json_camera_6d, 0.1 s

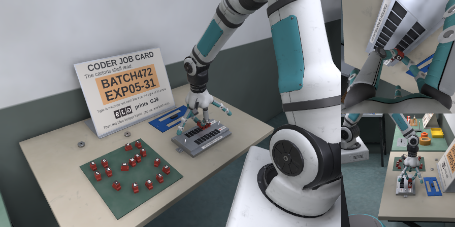R 121 29 958, 13 79 60, -38 -51 77, 84, tips 0 -17 148, 112 -36 129, 9 14 148, -69 95 129, -112 -36 129. Camera 604, 6 -84 -55
{"arm": {"position": [0.121, 0.029, 0.958], "rotation": [-0.914, 0.329, -0.238, -0.385, -0.513, 0.767], "gripper": 0.084, "thumb": [0.000, -0.017, 0.148], "index": [0.112, -0.036, 0.129], "middle": [0.009, 0.014, 0.148], "ring": [-0.069, 0.095, 0.129], "little": [-0.112, -0.036, 0.129]}}

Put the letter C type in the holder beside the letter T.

{"arm": {"position": [0.121, 0.029, 0.958], "rotation": [-0.912, 0.332, -0.240, -0.386, -0.498, 0.777], "gripper": 0.081, "thumb": [0.000, -0.015, 0.147], "index": [0.112, -0.036, 0.129], "middle": [0.008, 0.011, 0.147], "ring": [-0.069, 0.095, 0.129], "little": [-0.112, -0.036, 0.129]}}
